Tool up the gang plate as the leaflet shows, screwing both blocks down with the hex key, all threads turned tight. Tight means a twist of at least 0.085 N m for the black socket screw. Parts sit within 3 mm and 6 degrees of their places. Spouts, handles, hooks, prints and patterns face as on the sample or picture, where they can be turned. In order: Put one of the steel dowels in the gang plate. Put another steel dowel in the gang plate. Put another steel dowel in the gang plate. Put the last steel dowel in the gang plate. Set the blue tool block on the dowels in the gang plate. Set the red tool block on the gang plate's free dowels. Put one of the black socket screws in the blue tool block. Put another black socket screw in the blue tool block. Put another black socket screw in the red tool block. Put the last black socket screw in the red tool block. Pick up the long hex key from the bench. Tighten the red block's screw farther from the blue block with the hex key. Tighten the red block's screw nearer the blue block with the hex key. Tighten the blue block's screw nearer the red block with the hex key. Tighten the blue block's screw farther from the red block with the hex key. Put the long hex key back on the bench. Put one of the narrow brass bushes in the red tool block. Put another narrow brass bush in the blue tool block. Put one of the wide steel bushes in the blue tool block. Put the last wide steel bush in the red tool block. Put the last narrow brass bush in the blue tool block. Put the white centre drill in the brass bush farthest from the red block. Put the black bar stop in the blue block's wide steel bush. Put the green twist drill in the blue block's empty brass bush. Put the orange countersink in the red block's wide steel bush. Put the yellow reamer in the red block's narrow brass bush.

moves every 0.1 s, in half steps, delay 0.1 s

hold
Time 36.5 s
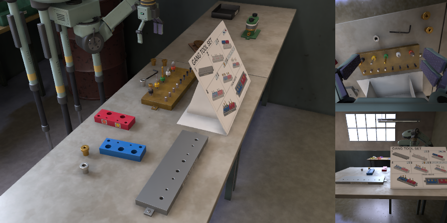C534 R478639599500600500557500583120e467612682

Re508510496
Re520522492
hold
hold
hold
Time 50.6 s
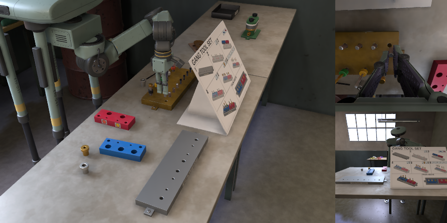C534 R492670541500600500457500409008e485629628

B499479500
B498475499
B498471499
B498467499
B498465500
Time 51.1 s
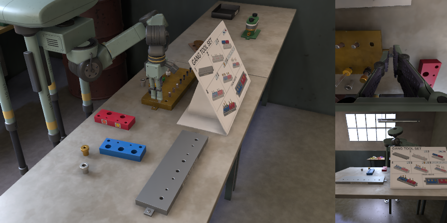C534 R487670530500600500457500410008e480629619

B497462500
B497460499
B497458499
B497456499
B497456500
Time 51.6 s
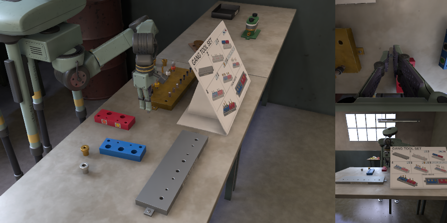C534 R476670511500600500457500410008e471629601

B497456499
B497455499
B497454499
B497455500
B497457499
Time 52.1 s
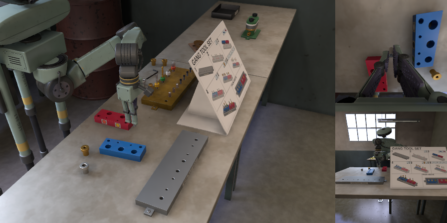C534 R464670488500600500457500410008e457629575

B497459499
B497461499
B497463500
B497466500
B498469500
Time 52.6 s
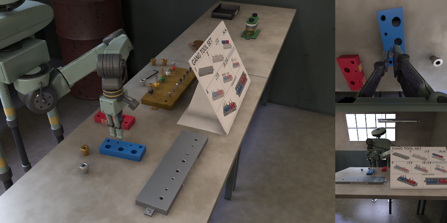C534 R454670471500600500457500410008e449629561

B498473499
B498477499
B499480500
B499484500
B499489500
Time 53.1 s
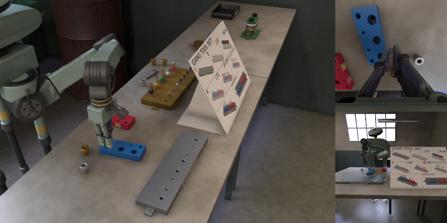C534 R448670460500600500457500410008e442629548

B499493500
hold
hold
hold
hold
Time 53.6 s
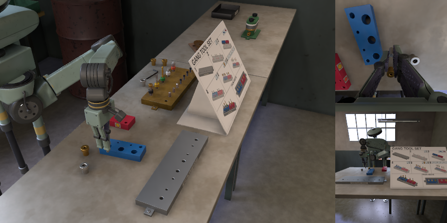C534 R447670458500600500457500410008e440629545

hold
R521498478
R545496455
R565496434
R575494425
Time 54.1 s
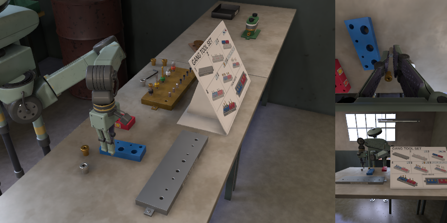C534 R453670451499600501457500410008e443628541

R579492419
R582492417
R581494419499498497500
R581494419
R579500419
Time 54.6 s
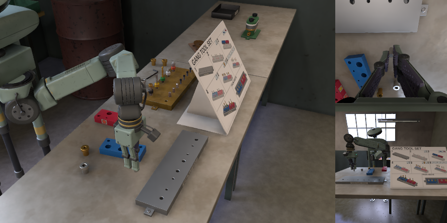C534 R474668430499600501457500410008e452626518

R576508422
R560522441
R541530460
R520524482
R507510494
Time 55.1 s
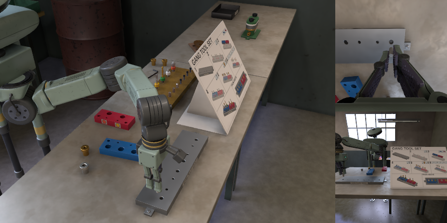C534 R489673414499600501457500410008e456629497

hold
hold
R507506498
R513512499
R510514497
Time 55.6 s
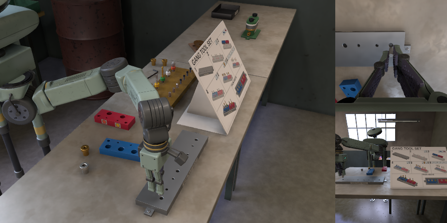C534 R490674414500600500457500410008e456630496

R503514499498500499500
R500512500
R501510503
R500510500
R500508500
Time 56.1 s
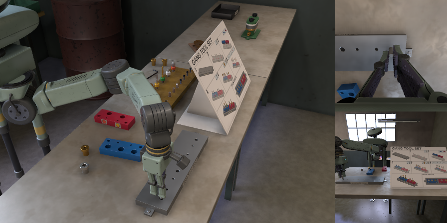C534 R491677414500600499457500410008e457632497

R500506500
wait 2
R500512500
R500518500
R500526500
R503534499
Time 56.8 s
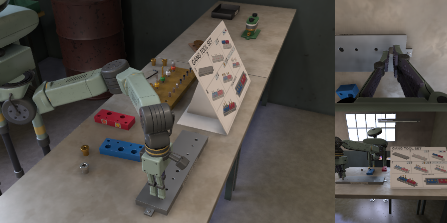C534 R491678414501600499457500410008e457632497

R503540499
R503548499
R503550499
R502544501
R502544501
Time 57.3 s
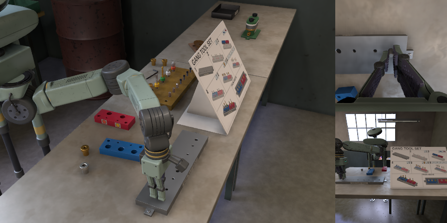C534 R490680414502600499457500410008e457633497

hold
hold
R502528501
R502518501
R502510501e503510497
R502502501501500503511
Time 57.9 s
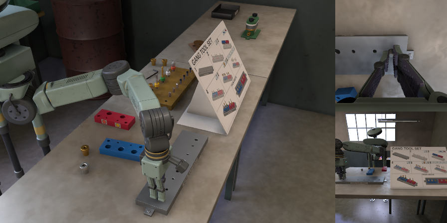C534 R491681414501600499457500410008e457633498

R502500501
hold
hold
hold
hold
R500484500
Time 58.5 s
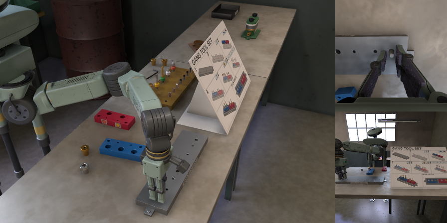C534 R491681414500600499457499410019e457634497

R499466504
R497458520
R495460543502500501504
R494470574
R490482596
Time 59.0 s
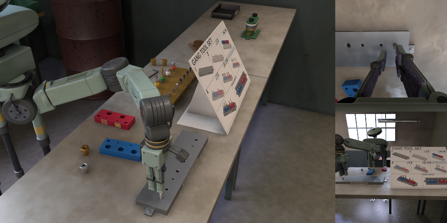C534 R490673418500600500457500410019e456630500

R488492613
R487498615
R488502613
R487502610
R487502610
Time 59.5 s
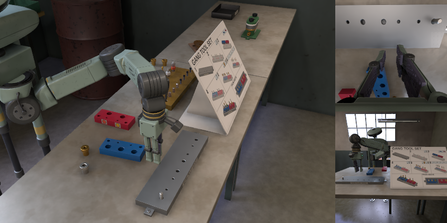C534 R487670446501600500457500410023e450629527

R489504611
R489504611e445502586
R489504611e436488581
R488502613e434492576
R488502613501498503500
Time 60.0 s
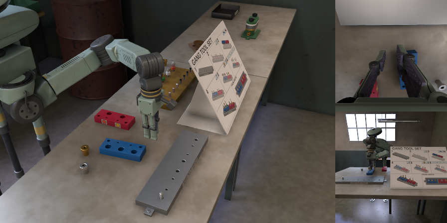C534 R484671476500600499457500410023e437630550

R490502614
R494500613
R501498613e431488547
R507498614e434484540
R516496613e448494530
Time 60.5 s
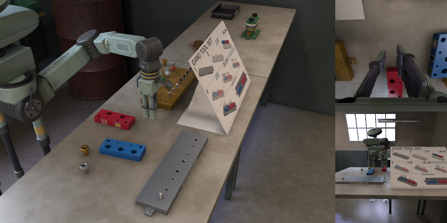C534 R483671505500600499458499409023e419631567

R524494609
R533492606
R539490602
R543494601
R545500596
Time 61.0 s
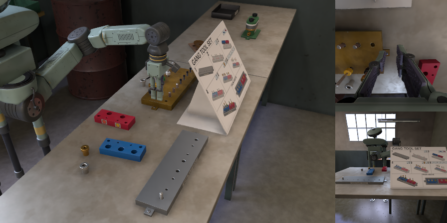C534 R491669537499600499458499409023e411631572

R538514580
R529524555
R516518527
R505508508501498498500
hold
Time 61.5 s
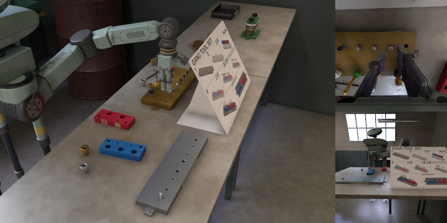C534 R498672552499600499458499409023e413634572

hold
R501518496
R501534496
R501538498
R500528500
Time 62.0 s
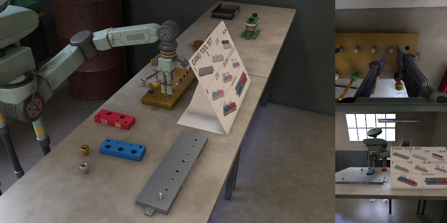C534 R498676552500600500459499409023e413636572

R500516500
R500506500
hold
R500500500500502500476
hold
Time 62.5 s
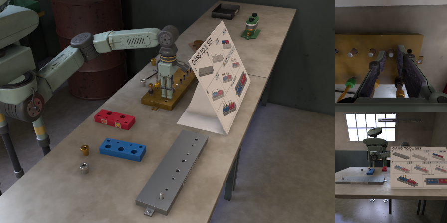C534 R498680552500600500459499409023e412638573

hold
hold
hold
hold
hold
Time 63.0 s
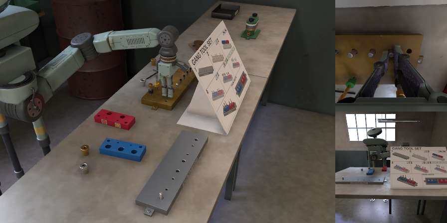C534 R498680552500600500458499409009e412638573

hold
hold
hold
R500482500
R499466497
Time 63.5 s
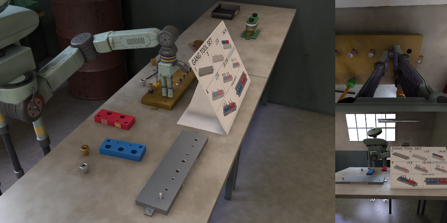C534 R498680552500600500458499409008e412638573

R495458485
R488460470
R475472440
R465486410
R460498395
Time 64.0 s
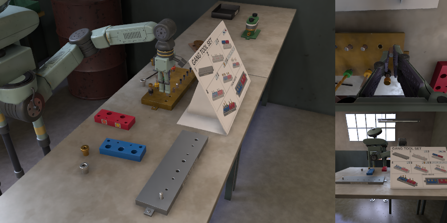C534 R493671540500600500458500409008e412632572

R459506393500498500500
R461510392
R468508392
R476508387
R487506386
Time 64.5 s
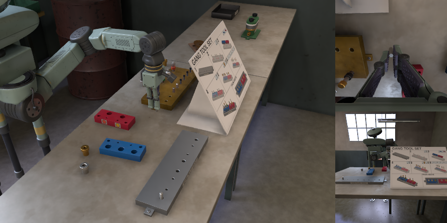C534 R485672514500600501459501409008e414630570

R498502384
R510500386
R520498388
R530496392
R537492394
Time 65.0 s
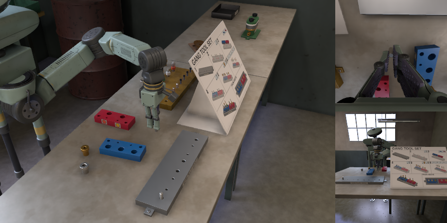C534 R487672481500600501459500409008e433625552

R542492394
R543492395
R545494397
R545498395
R543506401
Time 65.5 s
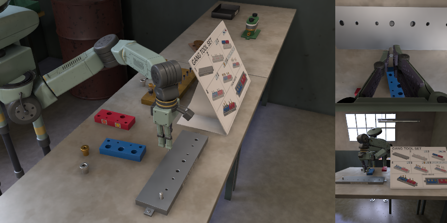C534 R497671456499600501459500409008e446624532

R533522423
R523532451
R512524479
hold
hold
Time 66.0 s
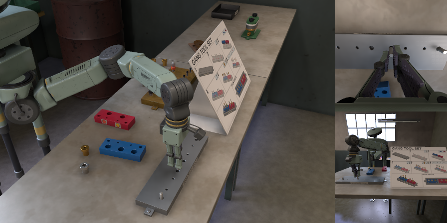C534 R503676441500600500459500409008e453627515

hold
R500502500
R497506501
R497508501
R499508502
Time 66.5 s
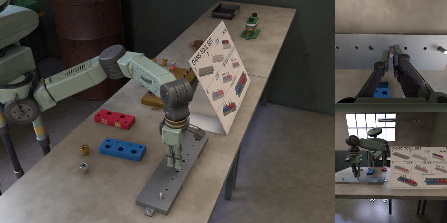C534 R503676441500600500459500409008e453627515

R500510500
R500510500
hold
hold
R500510500
R500518500
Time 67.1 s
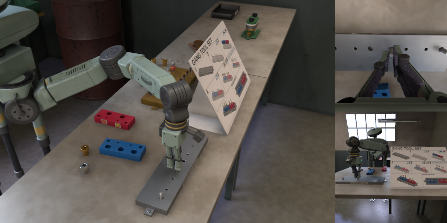C534 R503678441500600500459500409008e453628516

R500526500
R502532501
R502534501
R502540501
R502544501
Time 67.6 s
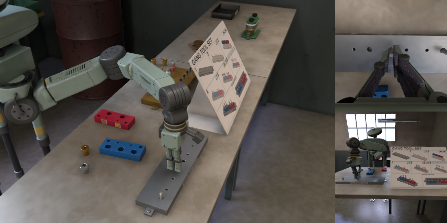C534 R503679441501600500459500409008e453628516

R502548501
R502544501
hold
hold
R501528503
R501520503
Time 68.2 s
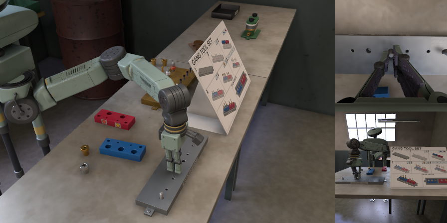C534 R503681441502600499459500409008e453629517

R501510503
R499502502501502503511
R499500502
hold
hold
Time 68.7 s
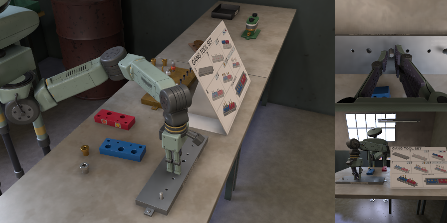C534 R503681441500600500458500409019e453629517

hold
hold
R500484500
R499466504
R494456517
R486458537500498500504
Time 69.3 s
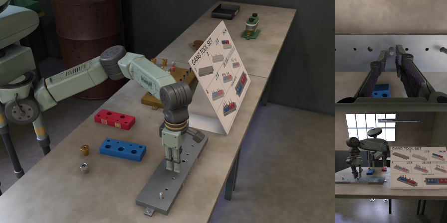C534 R503676442500600500458500409019e452626517

R475466567e477488562
R466472592
R459482604
R457488604
R457492604
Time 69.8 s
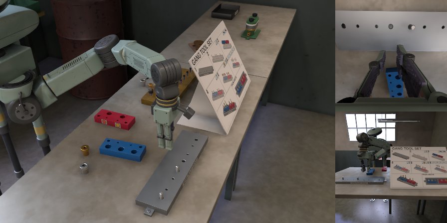C534 R496669460501600500459500409023e445624534

R459492604
R461492605501500503500
R461494605
R464494608
R469494608
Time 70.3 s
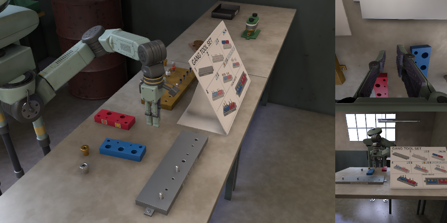C534 R485666487501600500459500409023e429624556

R482496606
R496498609
R515500608
R529502607
R539504602
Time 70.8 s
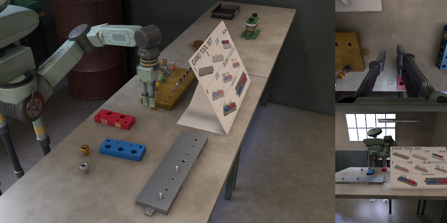C534 R482665516500600500459500409023e413628570

R544504600
R547506603e494488498
R548506601e500484494
R547508598
R546516594
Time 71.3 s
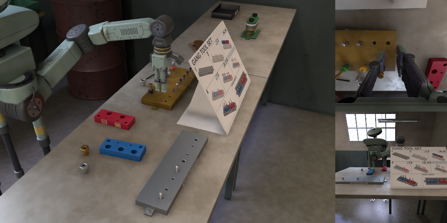C534 R494666544499600499459499409023e411628571

R539528579
R529532555
R516524527
hold
R502500501
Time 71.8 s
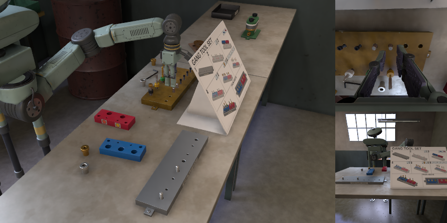C534 R502672561500600499459499409023e415632570

hold
R500504500
R501518498
R501534498
R503538499
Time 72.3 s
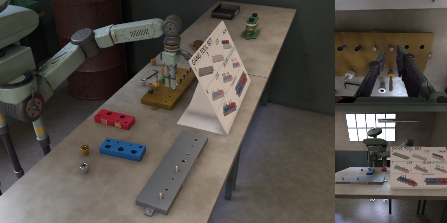C534 R502675561500600500459500409023e414634571

R502530501
R500516500
hold
hold
R500500500500500500476
hold
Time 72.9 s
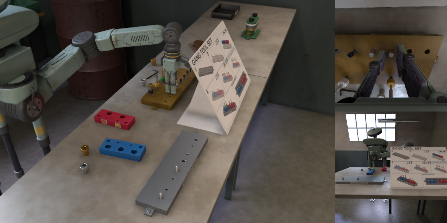C534 R502680561500600500459500409023e414636572

hold
hold
hold
hold
hold
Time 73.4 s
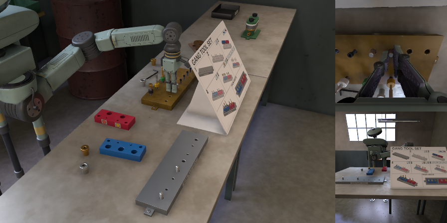C534 R502680561500600500459500409009e414636572

hold
hold
hold
R500484500
R499468497
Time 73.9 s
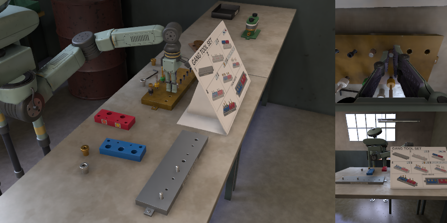C534 R502679561500600500459500409008e414635572

R497458490
R491460479
R479468452
R467480424
R462492407
